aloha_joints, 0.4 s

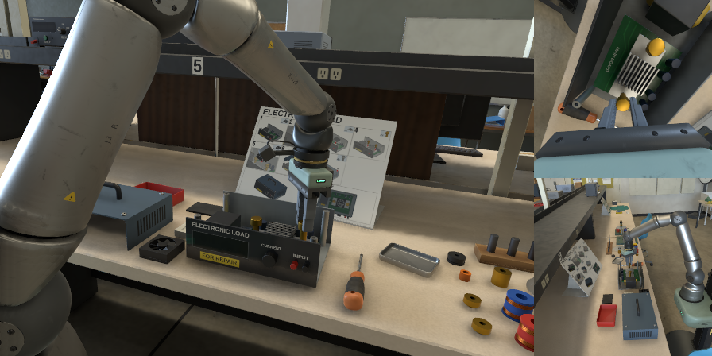R joints 53 20 27 102 -10 61 -145, 456 -251 92, 0 -1 -100, 84 55 0, 24. Torso joints 442. Base. Camera -194 -362 388, 91 28 -30, 31 -95 6
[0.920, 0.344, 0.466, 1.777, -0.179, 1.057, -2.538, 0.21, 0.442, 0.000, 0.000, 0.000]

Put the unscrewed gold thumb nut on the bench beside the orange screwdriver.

[0.925, 0.315, 0.466, 1.723, -0.158, 1.137, -2.535, 0.00, 0.442, 0.000, 0.000, 0.000]
